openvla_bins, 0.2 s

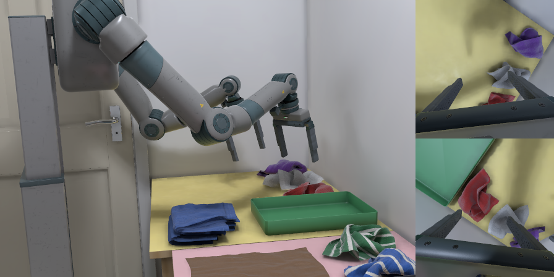R 315 59 1647, 25 92 31, -63 -9 78, 127. L 155 50 1799, 28 94 17, 78 -33 53, 127. Base. Camera 1267, -5 -98 -17

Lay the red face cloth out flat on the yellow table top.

129 130 131 123 107 124 242 128 128 128 128 128 128 252 128 128 128
